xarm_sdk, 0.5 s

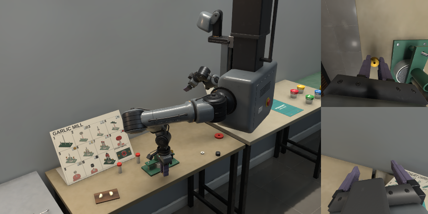R 514 -337 1140, 71 -40 -58, -3 -84 54, 94. L 326 231 862, 1 0 -100, 86 -50 0, 24. Base. Camera -520 1369 1919, 54 -72 -43, -81 -58 -4
right.set_servo_cartesian([514.0, -337.3, 1140.0, 137.2, -37.4, 27.2])
right.set_gripper_position(850)
left.set_servo_cartesian([326.3, 231.4, 862.2, 179.8, -0.3, 59.8])
left.set_gripper_position(215)
base.move(0.0, 0.0, 0.0)

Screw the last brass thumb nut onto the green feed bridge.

right.set_servo_cartesian([513.9, -337.4, 1140.1, 137.2, -37.4, 27.2])
left.set_servo_cartesian([318.3, 243.9, 910.8, 179.6, -0.2, 106.1])
left.set_gripper_position(5)
base.move(0.0, -0.1, 0.0)
